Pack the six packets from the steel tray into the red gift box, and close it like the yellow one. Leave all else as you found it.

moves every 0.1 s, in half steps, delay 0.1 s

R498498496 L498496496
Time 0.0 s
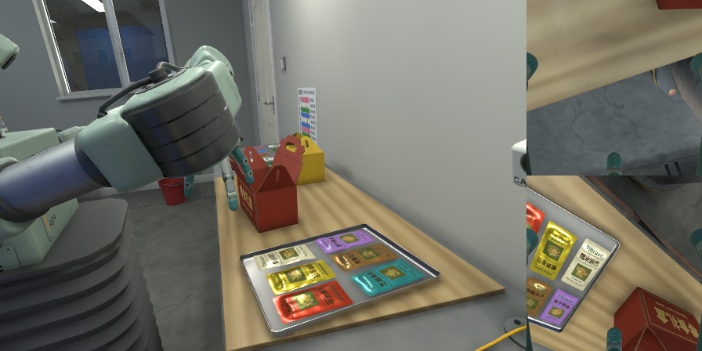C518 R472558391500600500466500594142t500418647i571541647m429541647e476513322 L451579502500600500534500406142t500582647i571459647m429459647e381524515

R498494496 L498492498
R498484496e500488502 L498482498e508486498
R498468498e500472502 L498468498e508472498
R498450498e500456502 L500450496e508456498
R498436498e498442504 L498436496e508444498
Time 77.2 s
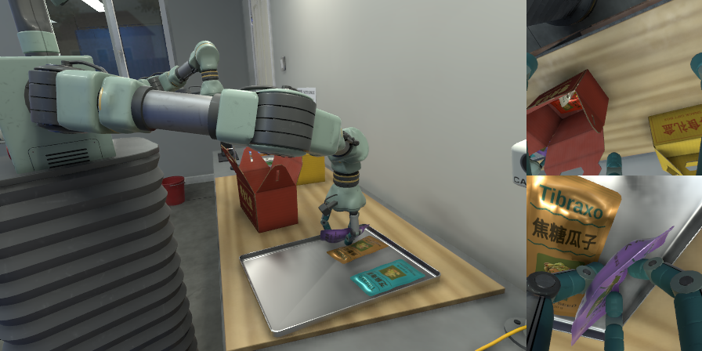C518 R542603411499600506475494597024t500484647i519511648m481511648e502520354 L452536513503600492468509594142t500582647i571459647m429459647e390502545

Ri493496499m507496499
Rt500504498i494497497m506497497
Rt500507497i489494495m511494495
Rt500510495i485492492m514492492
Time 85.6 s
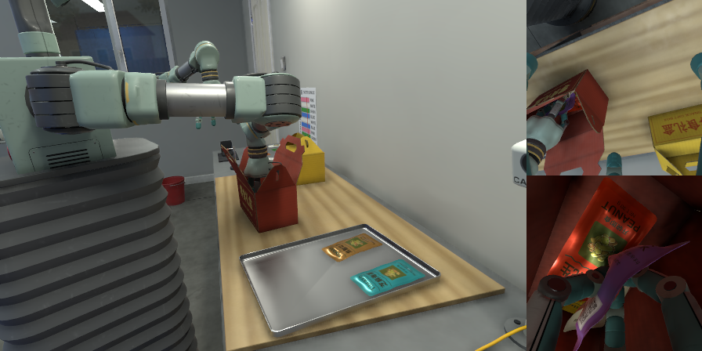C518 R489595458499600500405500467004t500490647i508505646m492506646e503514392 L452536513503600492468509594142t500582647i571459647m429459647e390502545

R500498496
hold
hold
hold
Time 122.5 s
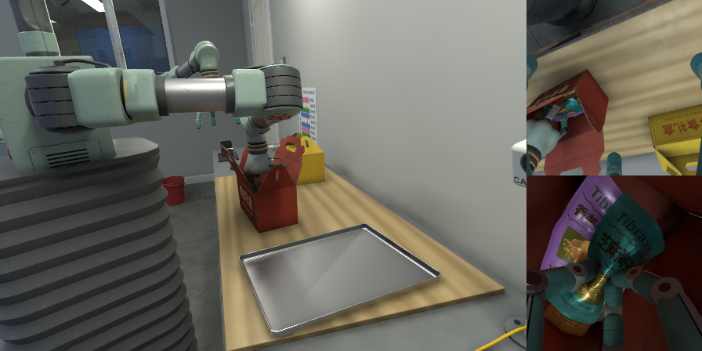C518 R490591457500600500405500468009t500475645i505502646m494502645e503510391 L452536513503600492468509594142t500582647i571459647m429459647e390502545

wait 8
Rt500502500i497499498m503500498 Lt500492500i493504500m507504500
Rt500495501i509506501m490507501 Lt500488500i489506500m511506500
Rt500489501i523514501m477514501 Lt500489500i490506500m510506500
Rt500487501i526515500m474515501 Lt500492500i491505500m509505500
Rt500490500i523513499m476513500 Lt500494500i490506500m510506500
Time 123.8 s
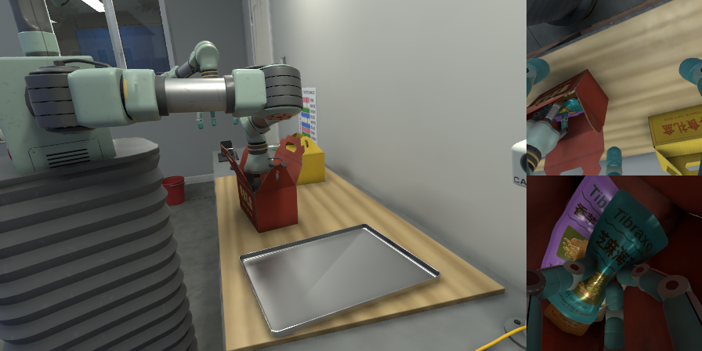C518 R490591457500600500405500468026t500470646i514508647m486508646e503510391 L452536513503600492468509594125t500571647i561465647m439465647e390502545

Rt500495500i512506499m489506500 Lt500495500i490506500m510506500
Rt500499500i504502500 Lt500494500i491506500m509505500
Lt500493500i490506500m510506500
Rm501500500 Lt500492500i490505500m510506500
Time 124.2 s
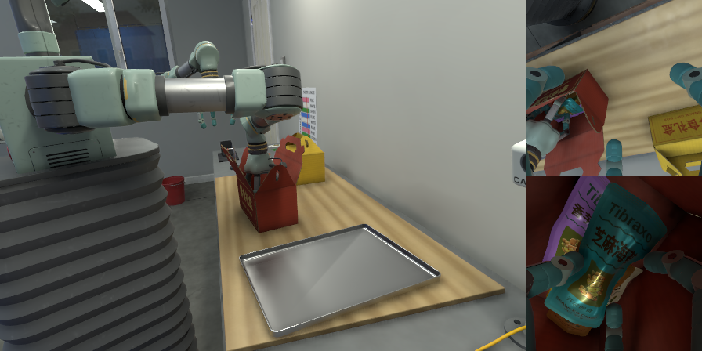C518 R490592457500600500405500468063t500460646i534519646m465520646e503510391 L452536513503600492468509594103t500563647i550472647m450471647e390502545

Lt500492500i496502500m504502500
Lt500491500i496502500m504502500
Lt500491500
Lt500500499i495503499m505503499
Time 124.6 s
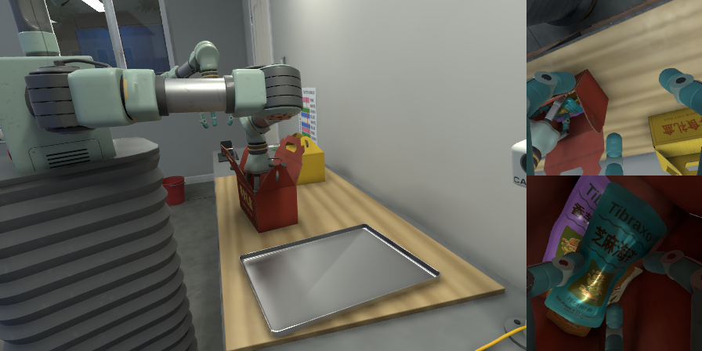C518 R490592457500600500405500468063t500461647i534519646m466520646e503510391 L452536513503600492468509594084t500553647i542476647m458476647e390502545

Lt500488498i480511495m520511495
Lt500495499i495503499m505503499
Lt500498500i506497501m494497501
Li511494502m489494502
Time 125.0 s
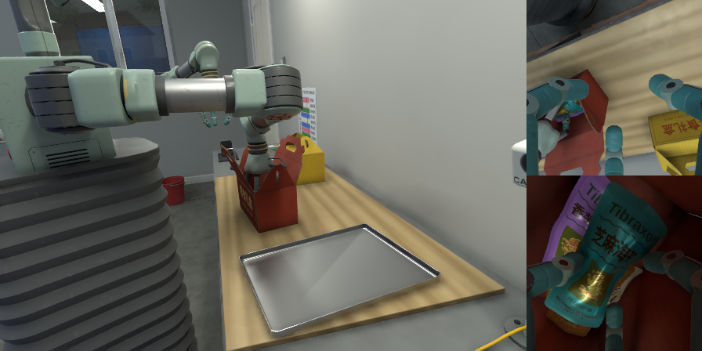C518 R490592457500600500405500468063t500461647i534519646m466520646e503510391 L452536513503600492468509594057t500543646i529483644m471483644e390502545

hold
hold
hold
R498492498
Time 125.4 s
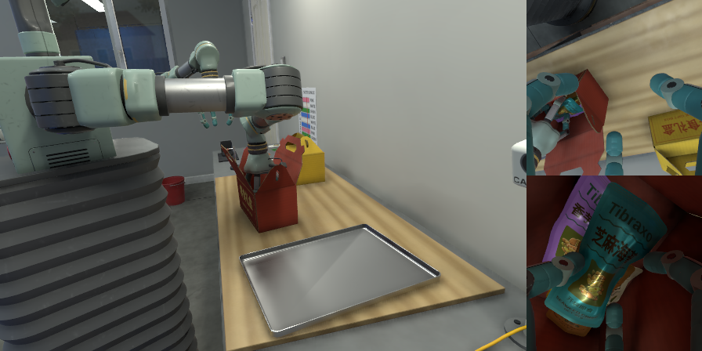C518 R490592457500600500405500468063t500461647i534519646m466520646e503510391 L452536513503600492468509594075t500545646i539477646m461477646e390502545

R498482498
R498458498
R498430496
R500402496
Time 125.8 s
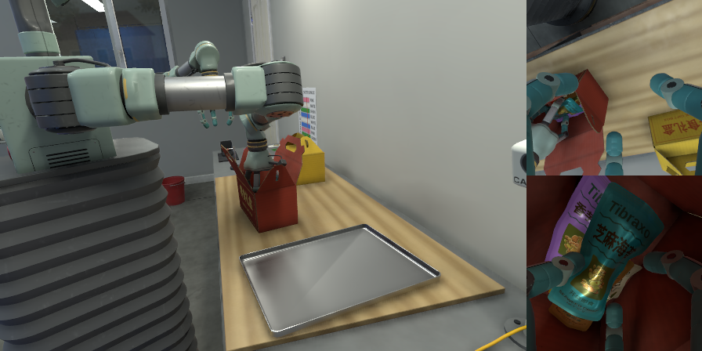C518 R490588457500600500405500468063t500461647i534519646m466520646e503509391 L452536513503600492468509594075t500545646i539477646m461477646e390502545

R500380496
R504366494500504500500
R508358492500510502500
R515358489500518502500
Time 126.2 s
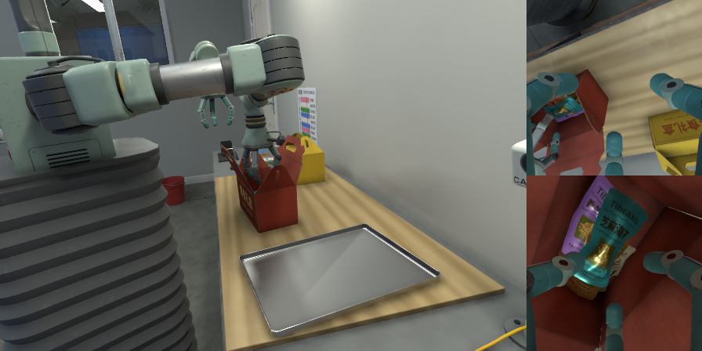C518 R490570456500600500405500469063t500461647i534519646m466520646e503498389 L452536513503600492468509594075t500545646i539477646m461477646e390502545

R521358489502522502500
R532372492504530504500 L498500492
R544396500504536506500 L495506480
R556428507504544506500 L490514459498498498500
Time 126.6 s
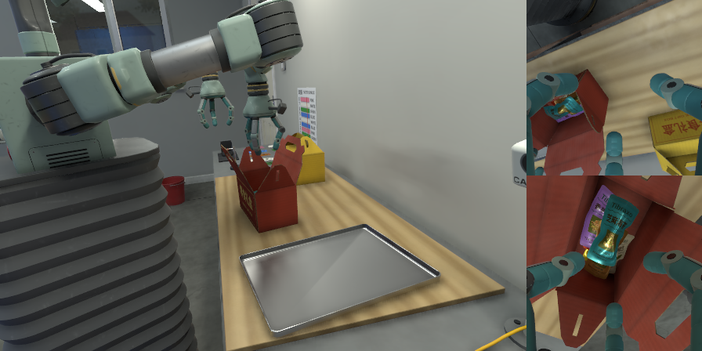C518 R495548455499600502402499481063t500461647i534519646m466520646e502485384 L452536513503600492468509594075t500545646i539477646m461477646e390502545

R563456513504546506500 L487524439498496496500
R563474517506548506500 L484530423496494496500
R563486519506548506500 L481534413496492496500
R563494519506548506500 L479534409496492496500
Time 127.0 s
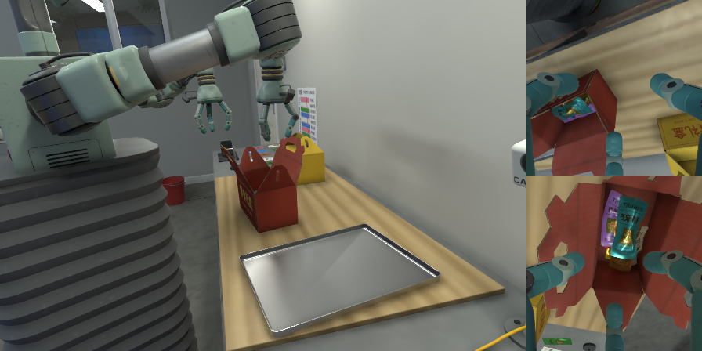C518 R504541458496600506400495507063t500461647i534519646m466520646e501482384 L450541504504599491466510594075t500545646i539477646m461477646e392506544

R563498519506550504500 L479534407496492496500
R563498519506550504500 L479536409496494496500
R563498519506550504500 L479536409496494496500
R561498519506548506500 L479536409496494496500e535540474
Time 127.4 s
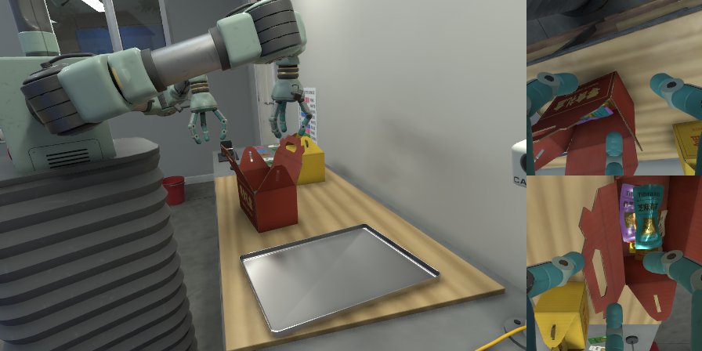C518 R515541461495599510406492533063t500461647i534519646m466520646e502484386 L447547489507599489463513592075t500545646i539477646m460477646e396515541

R561498519506548506500 L479536409496492496500
R561500519506548506500 L481536409494492496500
R561500519506548504500 L485536411494492496500
R561504519506548504500 L491536414496494496500
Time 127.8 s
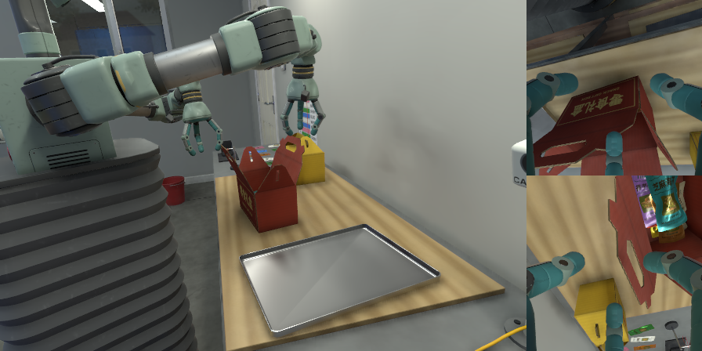C518 R525541465495599515419487557063t500461647i534519646m466520646e501486390 L445553475510599487459516590075t500545646i539477646m460477646e403522536

R561512519506548504500 L497536418496494496500
R557534519504548506500 L504534422496494496500
R549562517504546506500 L512532425496494496500
R537586512504540504500 L518532431496494496500
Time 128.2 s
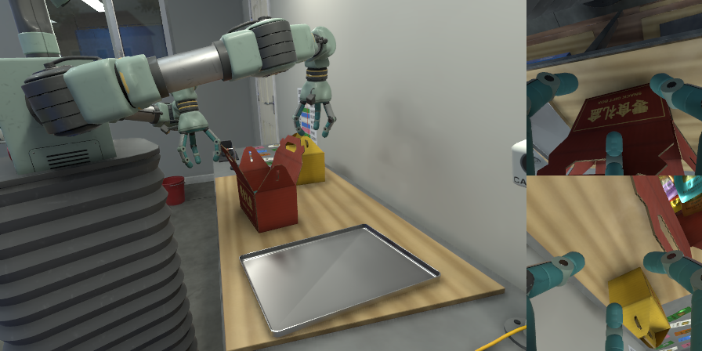C518 R536544468496598519437483576063t500461647i534519646m466520646e501489396 L445559462512598485456519588075t500545646i539477646m460477646e410529529

R518602505504528502500 L522530435496494496500
R506596500504518500500 L523528441
R496576498502510500500 L519522449498496498500
R494548498 L512516461
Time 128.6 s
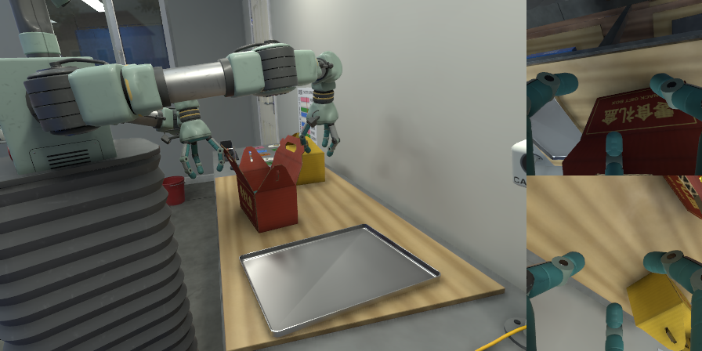C518 R540560469498598521450481584062t500461647i534519646m466520646e501499398 L449564451514598484454521586075t500545646i539477646m460477646e416534521

L505508478498498498500
hold
hold
hold
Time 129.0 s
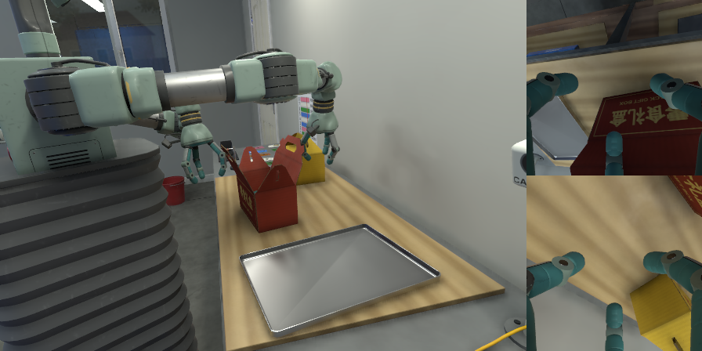C518 R539564469498598521451481585062t500461647i534519646m466520646e502503397 L450566448515597483453522586075t500545646i539477646m460477646e418536517

R496498498
L498498500
hold
hold
R494496498
